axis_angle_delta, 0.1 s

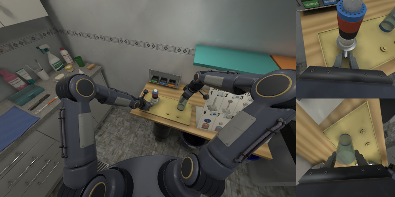R 491 -318 114, 18 13 -98, -61 79 0, 58. L 536 -86 27, 41 -55 -73, -80 -60 0, 21. Base. Camera 50 -11 681, 64 -8 -76, -12 -99 0

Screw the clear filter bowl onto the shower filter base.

right position: -0.1 0.4 2.0; rotation: 0.03 0.05 1.00 2.3; gripper: 4.8
left position: 0.0 0.0 0.0; gripper: 0.0
base: 0.0 0.0 0.0
